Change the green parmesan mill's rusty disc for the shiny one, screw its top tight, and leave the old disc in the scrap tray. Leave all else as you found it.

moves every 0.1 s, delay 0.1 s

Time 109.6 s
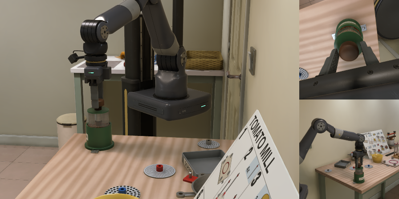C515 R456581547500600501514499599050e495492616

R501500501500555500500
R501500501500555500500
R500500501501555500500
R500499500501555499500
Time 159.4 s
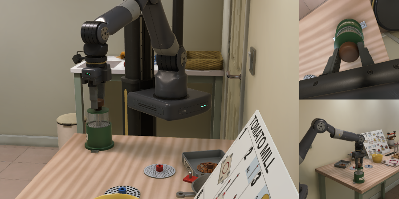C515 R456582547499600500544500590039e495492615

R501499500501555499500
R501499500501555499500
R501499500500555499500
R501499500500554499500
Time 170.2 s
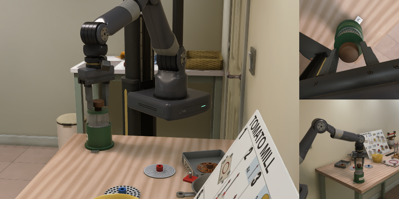C515 R457582547500600500428500430050e495492615

R500499501500445501500
R500500501500445501500
R501500501500445500500
R501500501500445500500
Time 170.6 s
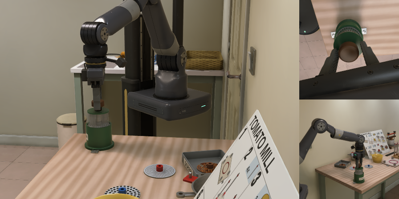C515 R457582547500600500514500401050e495492615

R501499501499445500500
R501499501500445500500
R500499501500445500500
R500500501500445500500
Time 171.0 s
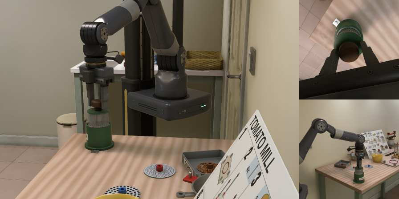C515 R457582547501600501583500444050e495492615

R500500501499445500500
R501499500499446500500
R500499501500446501500
R500499501500445501500
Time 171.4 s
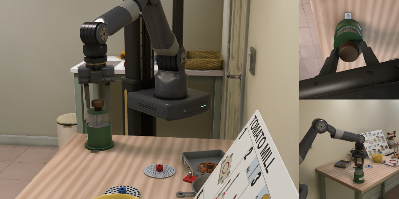C515 R457582547501600501597499523050e495492615

R501499500500445500500
R501499500499445500500
R500500501499445500500
R500500501500445500500
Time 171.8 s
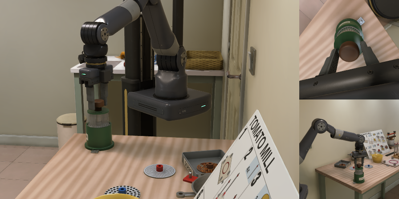C515 R457582547500600500548500588050e495492615

R501500501500445501500
R501499500499445500500
R501499501499445500500
R500499501500445500500
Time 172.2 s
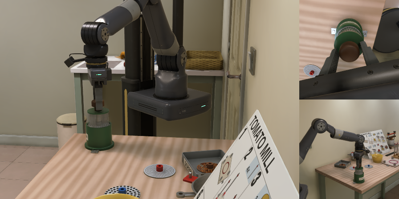C515 R457582547500600500477500597050e495492615

R500499500500458501500
R500500500499480500500
hold
R501499501500500500500
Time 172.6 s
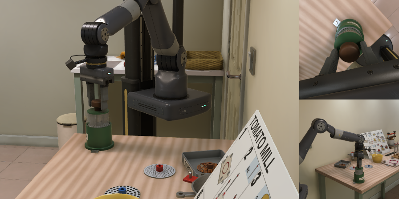C515 R456582547500600500426500567050e495492615

R501499501500500501460
R500499500500500500460
R500499500500500500460
R500499500500500500490
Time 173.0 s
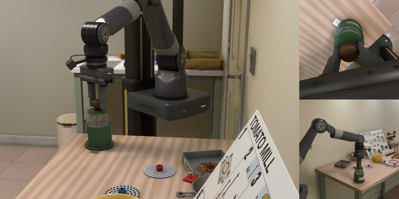C515 R457582547499600500426499567040e495492615

R500499500500500500490
R500499500500501500490
R500499500500513500500
R500499500500535500500
R500499500500550500500
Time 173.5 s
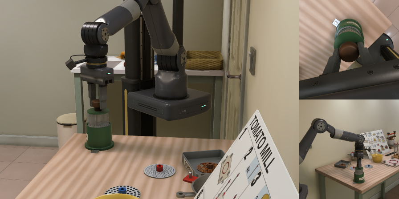C515 R457582547499600500431499573039e495492615

R500499500500555500500
R500499500500555500500
R500499500500556500500
R500499500500556500500
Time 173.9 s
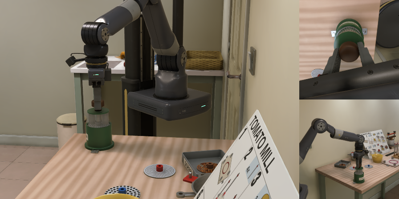C515 R457582547499600500502500600039e495492615

R500499501500555499500
R500499501500556499500
R501499501500556499500
R501499501500555499500
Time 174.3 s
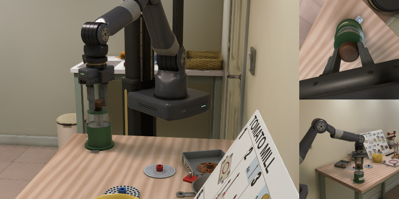C515 R457582547499600500576500565039e495492615

R501499501500555499500
R501499501500555499500
R501499501500555499500
R501499501500555499500
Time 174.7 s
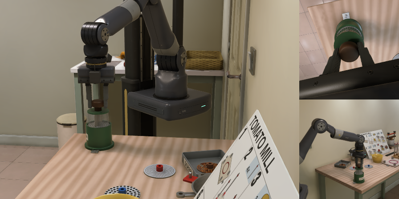C515 R456582547499600501599501487039e495492615

R501499501500555499500
R501499500500555499500
R501499500500554499500
R501499500499555499500
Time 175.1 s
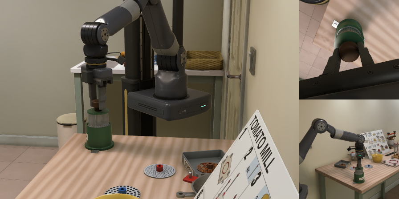C515 R456582547500600501557501418039e495492615

R501499500499555499500
R501499500499555499500
R501499500499554499500
R501499500499555499500
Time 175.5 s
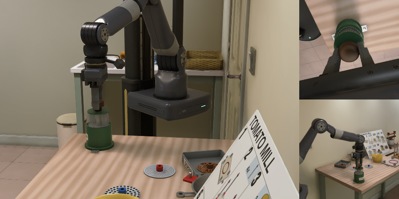C515 R456583547500600500477500403039e495492615

R501499500499555499500
R501499500499556499500
R501499500499555500500
R501499500499555500500
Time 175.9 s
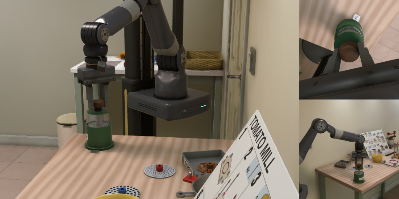C515 R456583547500600500412500452039e495492615

R501499500499555500500
R501499500499544500500
R501499502500529499500
hold
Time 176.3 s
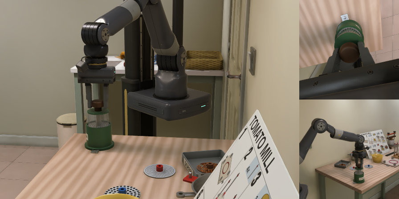C515 R456583546499600499402499518040e496492615

hold
R501499503501510499519
hold
hold
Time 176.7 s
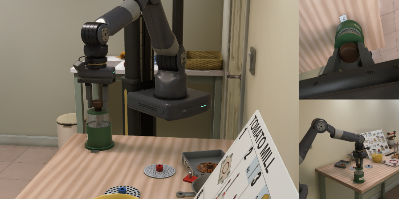C515 R456583547499600499403500523043e495492615

R500500501500504500500
R500499500500502500522
R501491501
R501482501
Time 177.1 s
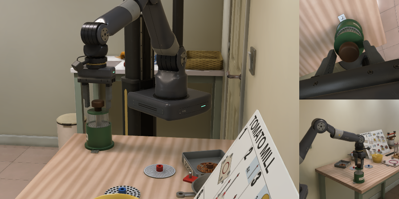C515 R456583547500600500404500529062e495492615

R501471502
R500464504
R500467514
R500475524
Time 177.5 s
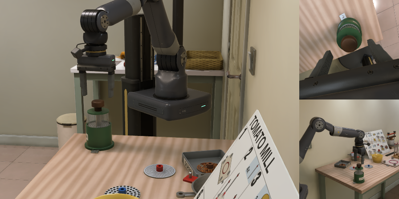C515 R457571548500600500405500530080e497489619

R500483534
R500490539
R500493533
R500495523
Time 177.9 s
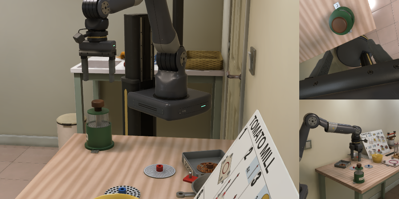C515 R457563561500600499405500530080e501481630

R500498511
hold
hold
hold
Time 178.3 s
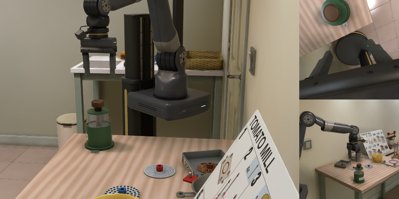C515 R457562567500600500405500530080e502479634

hold
hold
hold
hold
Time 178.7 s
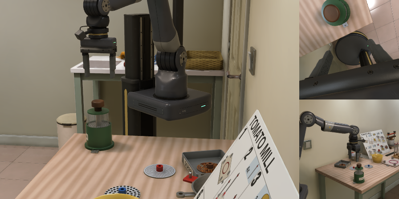C515 R457562567500600500405500530080e502479634

hold
hold
hold
hold
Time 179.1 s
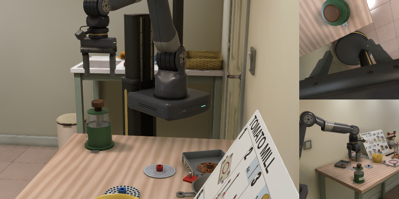C515 R457562567500600500405500530080e502479634

done
